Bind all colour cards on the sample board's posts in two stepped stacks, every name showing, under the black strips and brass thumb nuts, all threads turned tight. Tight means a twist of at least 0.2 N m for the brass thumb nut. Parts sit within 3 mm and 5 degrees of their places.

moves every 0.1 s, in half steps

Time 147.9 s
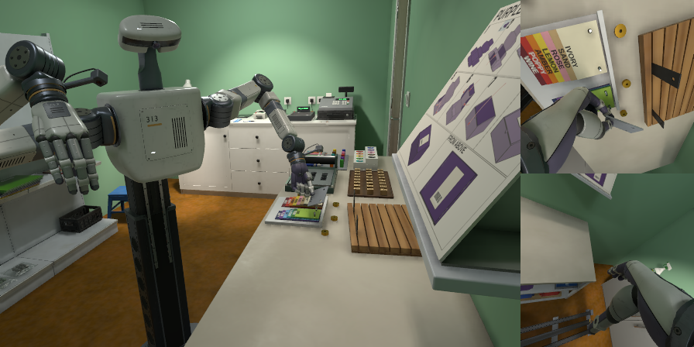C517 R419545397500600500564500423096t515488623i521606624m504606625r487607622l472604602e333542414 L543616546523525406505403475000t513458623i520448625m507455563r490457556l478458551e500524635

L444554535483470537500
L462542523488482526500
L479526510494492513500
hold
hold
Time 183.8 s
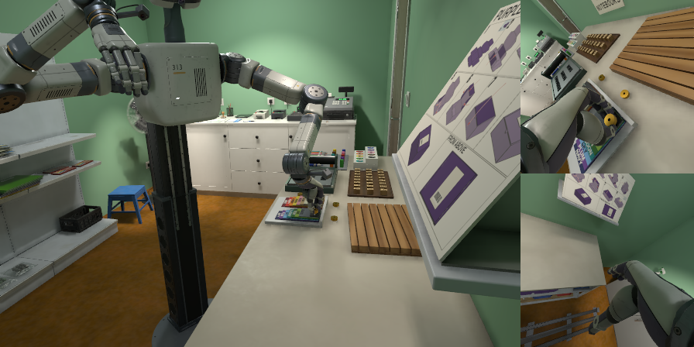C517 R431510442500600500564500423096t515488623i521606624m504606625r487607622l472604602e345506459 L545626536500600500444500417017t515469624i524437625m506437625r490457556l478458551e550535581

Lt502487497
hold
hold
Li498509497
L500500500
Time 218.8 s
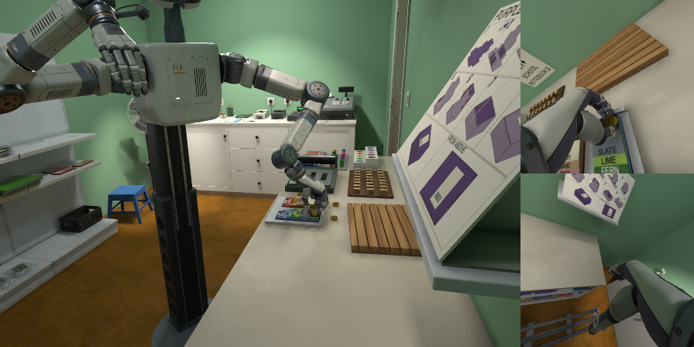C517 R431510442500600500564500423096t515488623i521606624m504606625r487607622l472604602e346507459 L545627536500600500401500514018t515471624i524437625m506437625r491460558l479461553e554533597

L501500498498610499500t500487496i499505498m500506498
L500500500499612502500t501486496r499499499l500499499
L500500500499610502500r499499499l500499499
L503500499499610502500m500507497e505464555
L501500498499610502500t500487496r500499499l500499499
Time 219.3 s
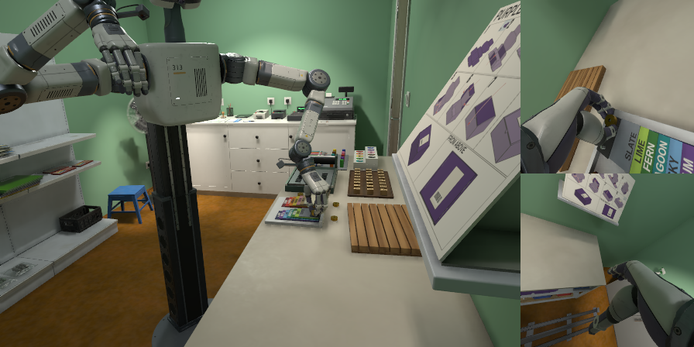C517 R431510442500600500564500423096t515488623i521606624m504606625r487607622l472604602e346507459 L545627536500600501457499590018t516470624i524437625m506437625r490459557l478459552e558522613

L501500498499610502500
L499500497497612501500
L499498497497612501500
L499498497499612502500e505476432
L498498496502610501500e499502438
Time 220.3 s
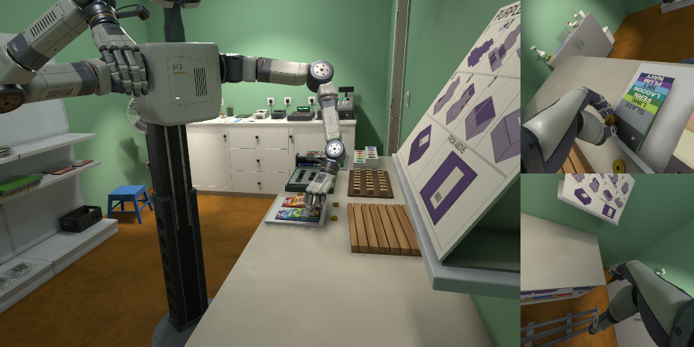C517 R431510442500600500564500423096t515488623i521606624m504606625r487607622l472604602e346506459 L545627536500600500571500571019t516470624i524437625m506437626r490457555l478458551e559514599

Lm500505498
Lt498492497
L499500497i499503499m500504498
Lt498491497
Lt498490498
Lt498488497i500504499m500505499
Lt499487497
Lt499486496i499505499m499506498
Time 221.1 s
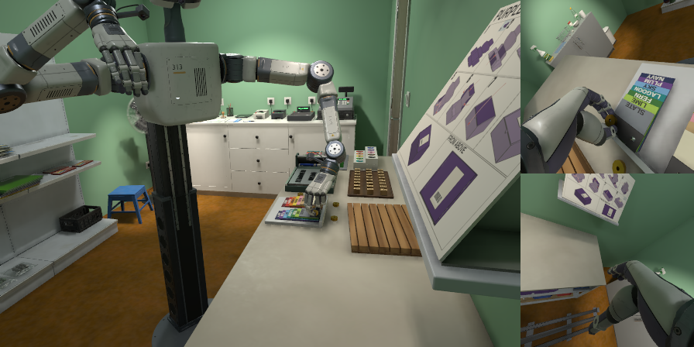C517 R431510442500600500564500423096t515488623i521606624m504606625r487607622l472604602e346506459 L545627536500600500570500571018t516471624i524437625m507437626r490457555l478458551e559514599

L499498497500516500500e499510502
L498498496500556500500e494530487
L498500496500592500500t498487496e489542462
L499500497500610500500
L499498497502598501500t498488496
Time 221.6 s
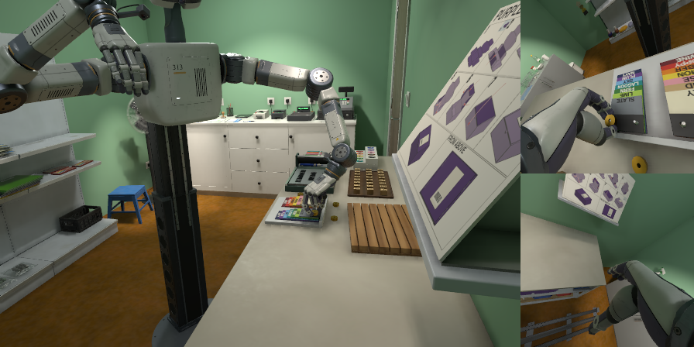C517 R432510442500600500564500423096t515488623i521606624m504606625r487607622l472604602e346506459 L545627536500600500599500516018t516470624i523437625m506438625r490457555l478458551e557520593

L498498496502556501500t498488497m501505498
hold
L498498499500504500500t497488496
hold
hold
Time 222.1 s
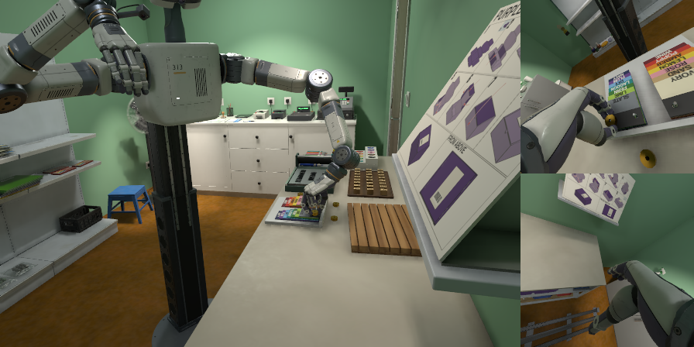C517 R432510442500600500564500423096t515488623i521606624m504606625r487607622l472604602e346507459 L545627536500600500600500501018t516471624i523437625m507438625r490457555l478458551e556521587

hold
L498498499500548500500t496486496
L498498499500590500500e480516442
L498498496500576500500
hold
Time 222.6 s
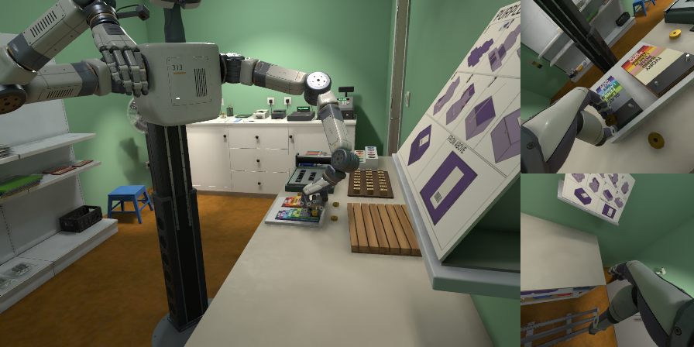C517 R431510442500600500564500423096t515488623i521606624m504606625r487607622l472604602e346507459 L545627536500600500592500461018t516471624i523437626m507438625r490457555l478458551e554524579

L498498499
Lt500488497i499507498m499505498
L499500502500502500500t501489497
Lt502494499i500504499m500503499
Lm500502499
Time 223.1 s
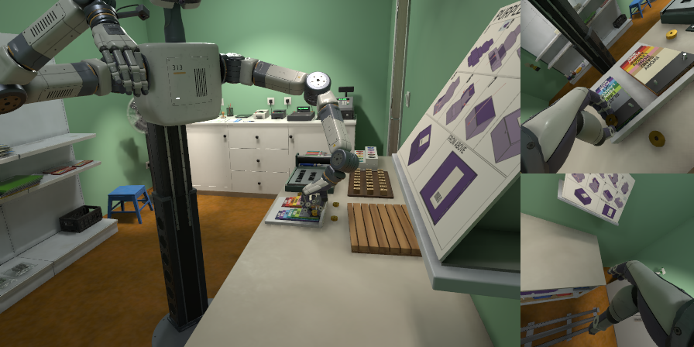C517 R431510442500600500564500423096t515488623i521606624m504606625r487607622l472604602e346507459 L545627536500600500591500458018t513470624i524437626m506438625r490457555l478458551e553524578

L499498502501522498500
L499500502500564500500
L499500502500598500500r500500501e481504452
L500500500500610500500m500501500
L500500500501588498500i499505498e487502473
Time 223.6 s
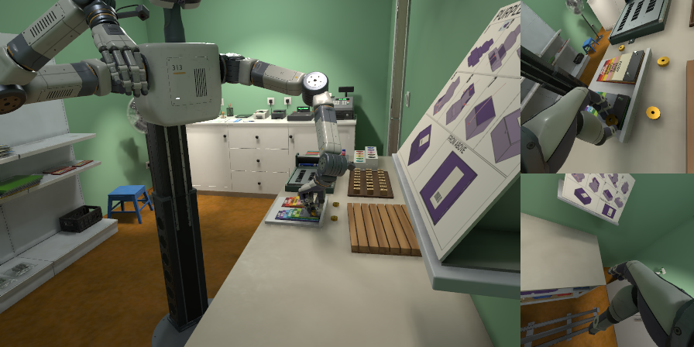C517 R431510441500600500564500423096t515488623i521606624m504606625r487607622l472604602e346507459 L545627536500600500545500411018t516470624i524436626m506439625r490457556l478458551e550524571

L500500500501546498500t498491498
Lt497491497i499507498m500502499
Lt497490497
L502500501500500500500t497489497r499500499
Lt497488496i498508497m501503499
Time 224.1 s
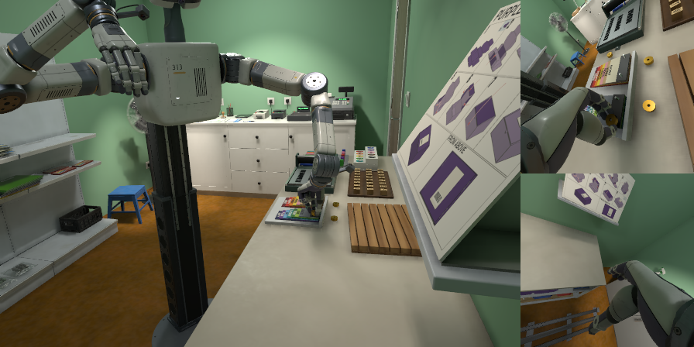C517 R431510442500600500564500423096t515488623i521606624m504606625r487607622l472604602e346506459 L545627536500600500535500406018t516470624i524436625m506439625r490457556l478458551e550524569

Lt497487496
L502500501500508500500t497488496
L502500501500548500500t497487496e498502496
L502500501500586500500
L500500500500572500500
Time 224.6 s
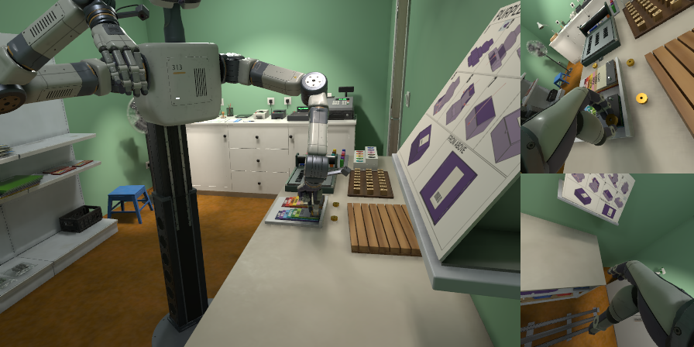C517 R431510442500600500564500423096t515488623i521606624m504606625r487607622l472604602e346507459 L545627536500600500498500400018t516470624i524436625m506439625r489457556l478458551e549524568

hold
hold
hold
L506496499500456500500t501491498i499508498
L506492499498412499500t501497500i500502500m500501500
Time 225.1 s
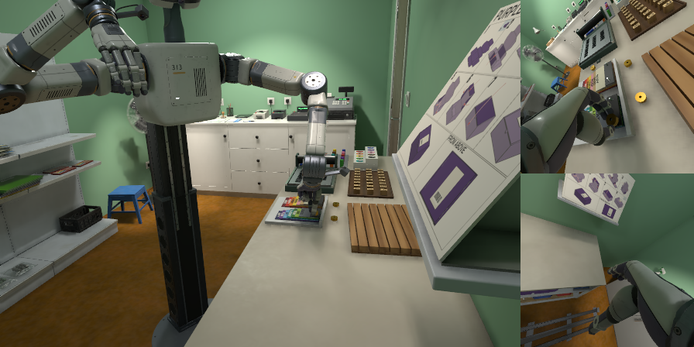C517 R431510442500600500564500423096t515488623i521606624m504606625r487607622l472604602e346507459 L545627536500600500510500400016t511469624i524436625m506439625r489457556l478458551e549523568

L503492499500386500500t501501500i500499500m500499500
L503490499500384500500t503503500i499496500m500497500
L501492498500384500500t502504500i500495500m500496500
L500494500500386500500t501504500i500497500m500497500
L500498500499386502500t501503500m500495500r500500503l500501503
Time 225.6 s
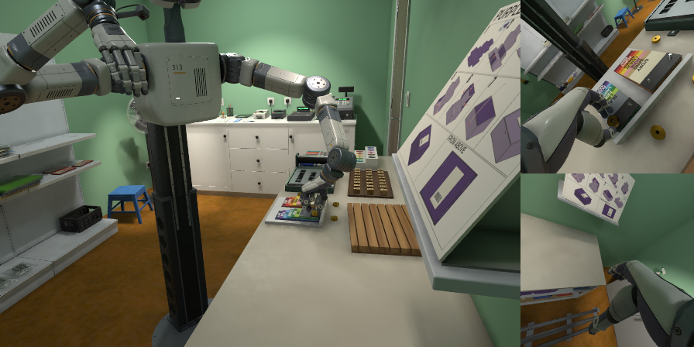C517 R431510442500600500564500423096t515488623i521606624m504606625r487607622l472604602e346506459 L545625536501600501588500453026t513473624i524431625m506434625r489457556l478458551e553527580

L500498500499386502500t502502500r500501504
L500500500499386502500t502502501r500502507l501502506
L500502500500388500500e514488592
L500506500500386500500r500499504l500500503
L501506498497386501500r500500502l500500502
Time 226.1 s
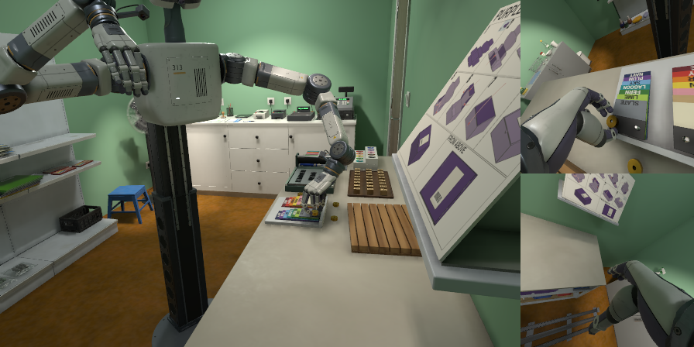C517 R431510442500600500564500423096t515488623i521606624m504606625r487607622l472604602e346507459 L545626536500600501588499548030t515476625i524431625m506431625r490459564l478460557e557526603

L500506500497386501500i500499500r500500502
L499506502499392502500r500501502
L500502500497430501500l501500501
L500500500497470501500
hold
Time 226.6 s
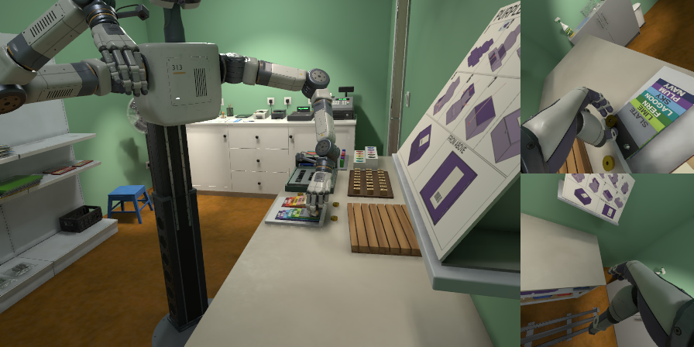C517 R431510442500600500564500423096t515488623i521606624m504606625r487607622l472604602e346507459 L545627536500600500544500590030t515476625i524430625m506431625r490459566l479461559e557521614

hold
hold
hold
hold
L501502503
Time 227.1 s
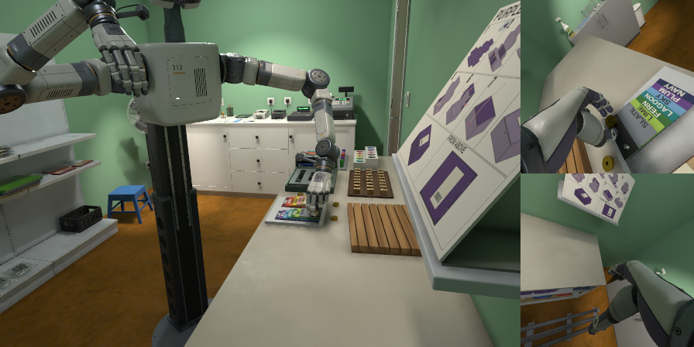C517 R431510442500600500564500423096t515488623i521606624m504606625r487607622l472604602e346507459 L545627536500600500544500590030t515476625i524430625m506431625r490459566l479461559e557522615

hold
hold
hold
Lt500494500i500505500m500505500
hold
Lt500494500i500505500m500505500
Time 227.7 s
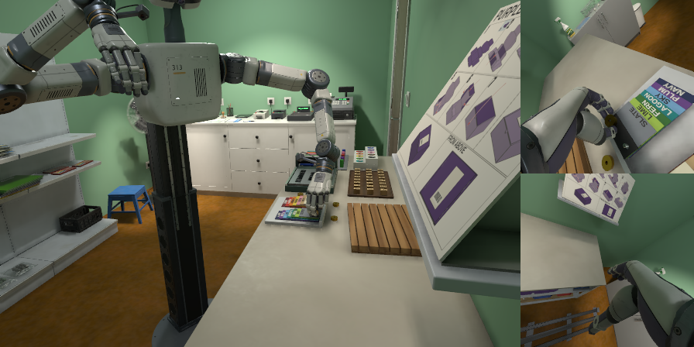C517 R431510442500600500564500423096t515488623i521606624m504606625r487607622l472604602e346507459 L545627536500600500544500590022t515471625i524435625m506435625r490459566l479461559e557522615

Lt500498499i499500500m500501500
Lt501494498i499502499m500502499r500500499
Lt501490497i499504499m500504498r500500497l500500497
L500500500500524500500t501490497l501500497
L499500497501566498500t501490497i500504499m500504498r500500497e497518475
L499500497500598500500i500505499r500500497l501499498
L497498498502610501500t499490498m500505499l501500498
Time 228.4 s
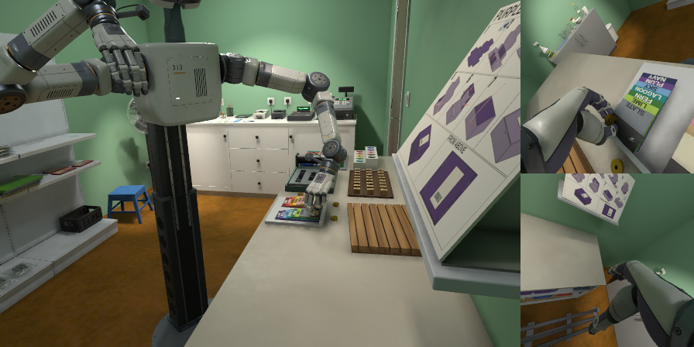C517 R431510442500600500564500423096t515488623i521606624m504606625r487607622l472604602e346507459 L545627536500600500574500567018t518469624i524436625m506436624r490460562l479460556e557525610

L499498497500588500500t496489497r500500497l500500498
L500498496500548500500t495488496i499504498m500506498l500500498
Lt493487496i499504499r500499497l500500498
Lt491488496l500499498
Lt490488496r500499498
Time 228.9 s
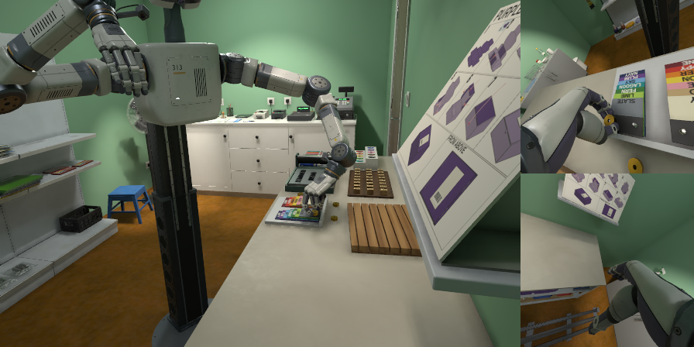C517 R431510442500600500564500423096t515488623i521606624m504606625r487607622l472604602e346507459 L545627537500600500595500532016t521468624i523437625m506437625r490459558l479460553e556528601

hold
Lt489488496r500499498l500499499
Lt494492498i500503499m500504499r500499499
Lt497497499i500501499m500501499
Lt500501500i500499500m500499500r500501501l500501501
Lt500503500i500496500m500496500
Lt499505500i500495500m500495500
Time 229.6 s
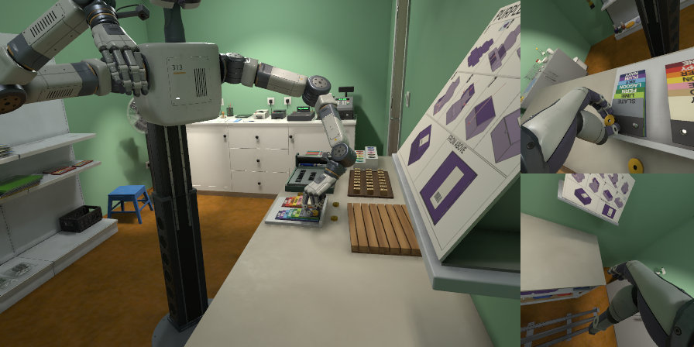C517 R431510442500600500564500423096t515488623i521606624m504606625r487607622l472604602e346507459 L545627536500600500595500532020t522471624i524435625m506435625r490459557l478459552e556528601

Lt495511500i500490500m500490500r500500503l501501502
Lt493511500i500493501r500501504l501501505
Lt495506500
Li500499500r500499504
Lt499499500r500500504l501501502
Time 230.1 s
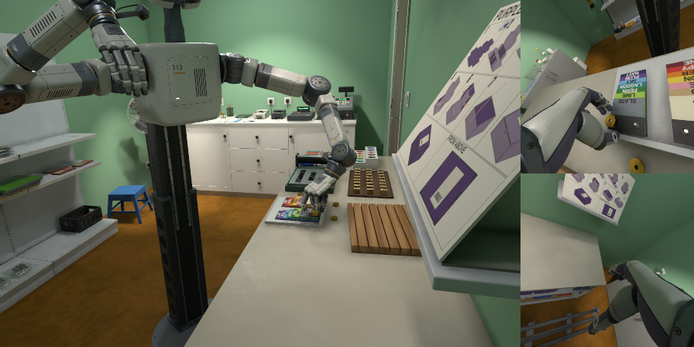C517 R431510442500600500564500423096t515488623i521606624m504606625r487607622l472604602e346507459 L545627536500600500595500532040t516481624i524426626m506426625r490460562l479461557e556528601

Lr500499503l500500502
Lr500500502l500500502
L500498500r500500502
L502488501
L503478502500494500500
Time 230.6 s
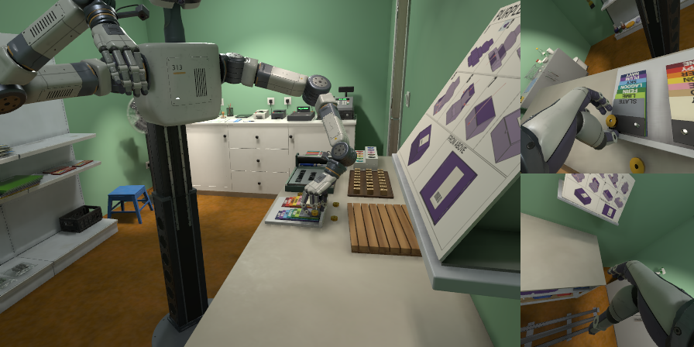C517 R431510442500600500564500423096t515488623i521606624m504606625r487607622l472604602e346507459 L546625536500600500594500533040t515481624i524426625m506426625r490460566l479461559e556527602

L508472503500458500500
L516474508500420500500
L535480515500398500500
L549488520500396500500
L552498519500406500500
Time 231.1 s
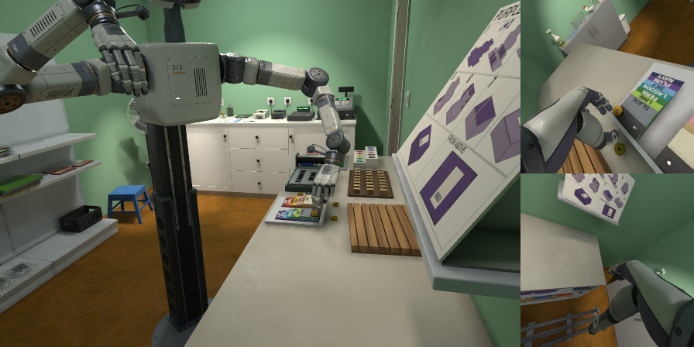C517 R431510442500600500564500423096t515488623i521606624m504606625r487607622l472604602e346507459 L553620539500600501549499587040t515481624i524426625m506425625r490460566l479461559e557520618

L544508516500414500500e502466527
L534510510498428499500e508460495
L525510506498446499500
L515510502500462500500
L512510503500468500500
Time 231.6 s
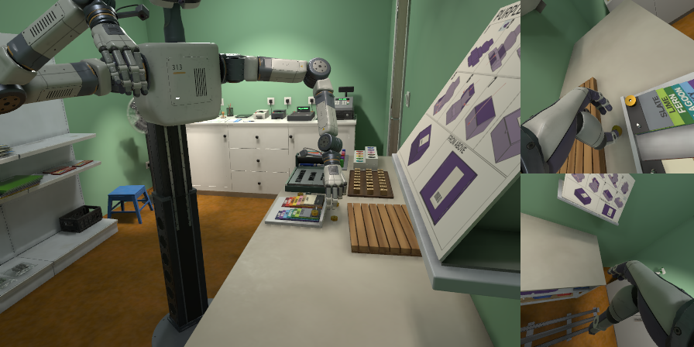C517 R431510442500600500564500423096t515488623i521606624m504606625r487607622l472604602e346506459 L560623542499600500499500600040t515481624i524426625m506425625r490460566l479461559e559511616

L514508504500470500500e507476464
L515510507500470500500e501496487
L513512506500470500500e501502491
L511514505501476498500e500508493
L511522505501486498500
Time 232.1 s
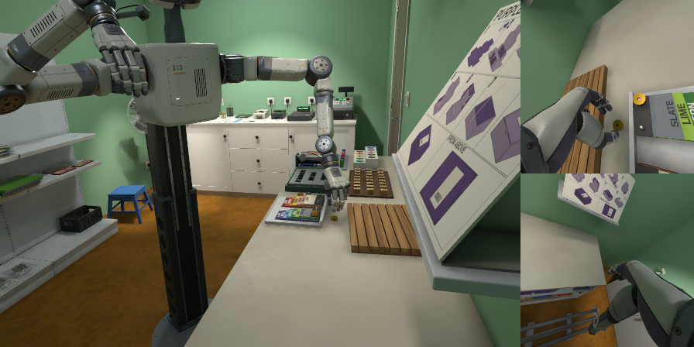C517 R431510442500600500564500423096t515488623i521606624m504606625r487607622l472604602e346507459 L563626543500600500475500597040t515481624i524426625m506425625r490460566l479461559e560509611

L510526504
L505528503
L502520501
L500510500
hold
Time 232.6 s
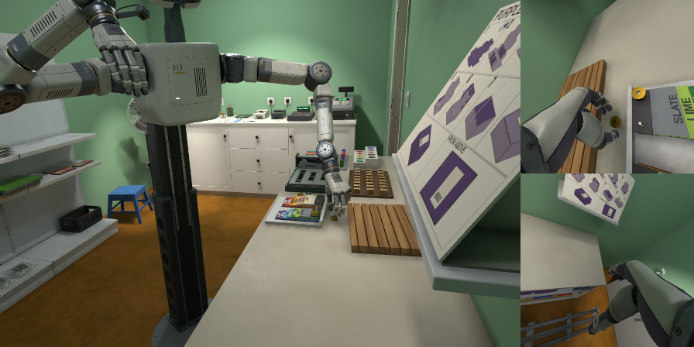C517 R431510442500600500564500423096t515488623i521606624m504606625r487607622l472604602e346506459 L564631543500600500474500597040t515481624i524426625m506425625r490460566l479461559e559514612

L500500500
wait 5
L499500497
hold
hold
hold
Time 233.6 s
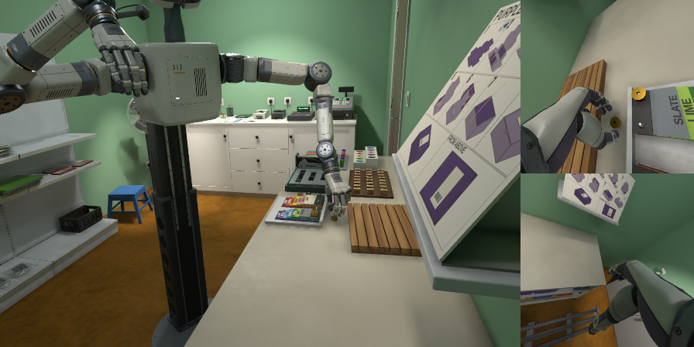C517 R431510442500600500564500423096t515488623i521606624m504606625r487607622l472604602e346506459 L564631543500600500474500597040t515481624i524426625m506425625r490460566l479461559e559514612

L501518498t500489500i500510500m500510500
L501534498t500488500i500511500m500511500
L500534500t500489500i500511500m500511500
L501520498t500497499i500502500m500501500r500500499
L500510500t501494498i499502499m500501499r500500497l500500498
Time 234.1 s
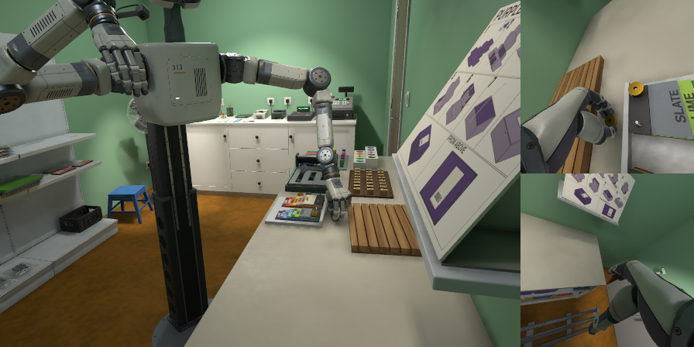C517 R431510442500600500564500423096t515488623i521606624m504606625r487607622l472604602e346506459 L565636543500600500474500597020t515471625i524436626m506436625r490460566l479461559e558520611

Lt501492498m500501499
Lt501490498i499505499m500505499r500500497l501500497
Li499506499m500506499r500500497
Lt500490497i499507498m500506498l501499498
Lt501487496i499507498m500507497r500500497l500499498
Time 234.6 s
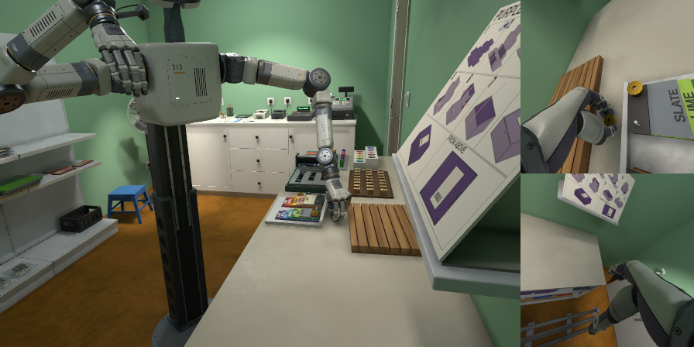C517 R431510442500600500564500423096t515488623i521606624m504606625r487607622l472604602e346506459 L564637543500600500474500597018t515469624i523437625m506436625r490460562l479461556e558520611

Lt501486496l500499498
L500500500r500500497l500500498
L498490499
L499480497499492502500r499499498l500499498
L500472496499456502500
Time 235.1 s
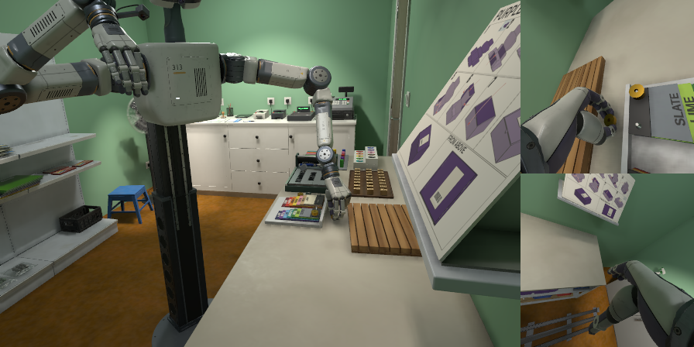C517 R431510442500600500564500423096t515488623i521606624m504606625r487607622l472604602e346506459 L564634543499600499470500595018t515469624i523437625m506436625r490459558l479459552e558519611

L501470498500414500500e507474471
L497464501501390498500r500499498l500499499e500500496
L491460506503386499500e493532522
L489454510502386501500e489546517
L488456511502386501500e493536488
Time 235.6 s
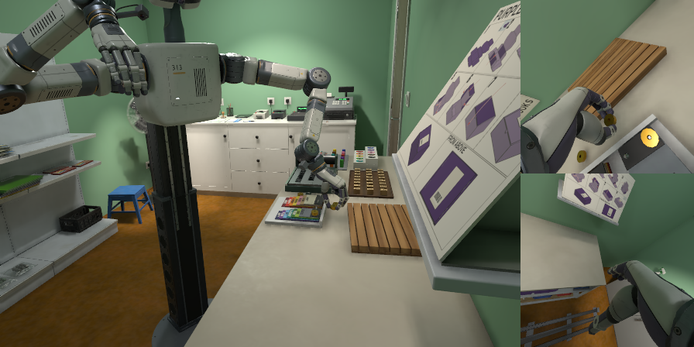C517 R431510442500600500564500423096t515488623i521606624m504606625r487607622l472604602e346507459 L563624543500600499405500531018t515469624i523437625m506436625r490458556l478458551e558520611

L474468512502384501500e493536455
L458484514502384501500e491540440
L449492517500386500500e486544441
L450494518501384498500e484544447
L461498516503386499500e482542458
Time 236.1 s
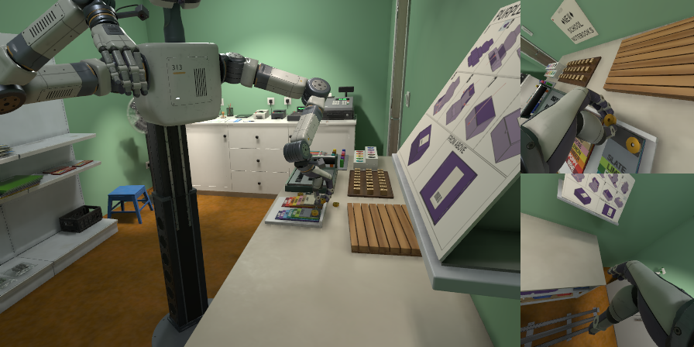C517 R431510441500600500564500423096t515488623i521606624m504606625r487607622l472604602e346507459 L553621547500600499423500437018t515469624i523437625m506436625r490458556l478458551e555530599

L474506512502392501500
L481508507500428500500e483536489
L485508505e487532506
L489508502
L494510501500500500500
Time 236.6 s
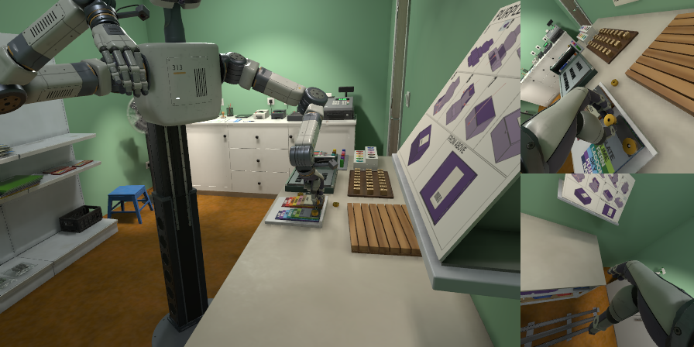C517 R431510442500600500564500423096t515488623i521606624m504606625r487607622l472604602e346507459 L548623549500600500455500411018t515469624i523437625m506436625r490458556l478458551e552538597

L500508500
hold
L502502501
hold
hold
hold
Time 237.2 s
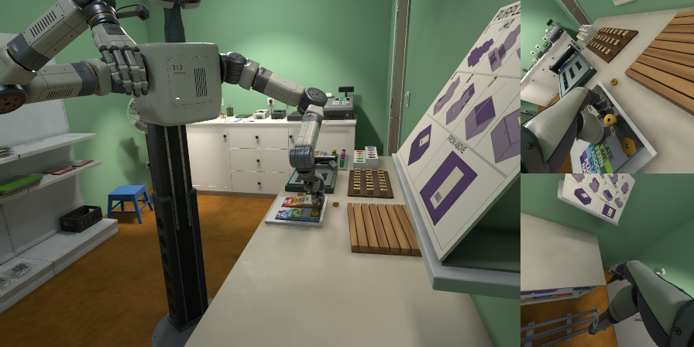C517 R431510442500600500564500423096t515488623i521606624m504606625r487607622l472604602e346507459 L549624549500600500455500411018t515469624i523437625m506436625r490458556l478458551e552539597

L500504500
L501508498
L499508497
L499508497
L500508500
